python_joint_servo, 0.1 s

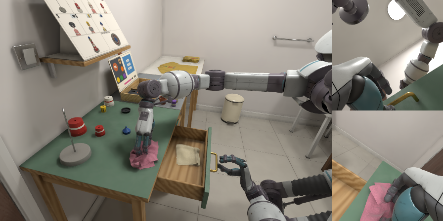R joints 116 19 -78 74 102 -67 -40, 822 116 835, -1 0 -100, -1 100 0, 43, tips 22 31 153, 30 90 154, 6 99 154. L joints 59 34 -95 110 -116 -100 100, 472 9 718, 98 1 18, 18 0 -98, 26, tips 21 -35 153, 30 -81 154, 6 -81 155. Torso joints 285. Base. Camera 611 691 1359, 19 -85 -49, -97 -24 3
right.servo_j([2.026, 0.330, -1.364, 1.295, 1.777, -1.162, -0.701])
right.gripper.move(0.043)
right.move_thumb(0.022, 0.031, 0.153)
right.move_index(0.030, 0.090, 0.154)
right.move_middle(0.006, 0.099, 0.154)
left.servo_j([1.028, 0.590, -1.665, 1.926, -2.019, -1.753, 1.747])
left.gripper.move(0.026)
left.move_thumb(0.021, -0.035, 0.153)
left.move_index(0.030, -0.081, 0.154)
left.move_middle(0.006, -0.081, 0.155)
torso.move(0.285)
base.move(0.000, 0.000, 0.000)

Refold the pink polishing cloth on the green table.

right.servo_j([2.050, 0.330, -1.352, 1.299, 1.782, -1.192, -0.683])
right.gripper.move(0.028)
right.move_thumb(0.022, 0.040, 0.151)
right.move_index(0.030, 0.083, 0.154)
right.move_middle(0.006, 0.094, 0.153)
left.move_thumb(0.022, -0.035, 0.153)
left.move_middle(0.006, -0.081, 0.154)
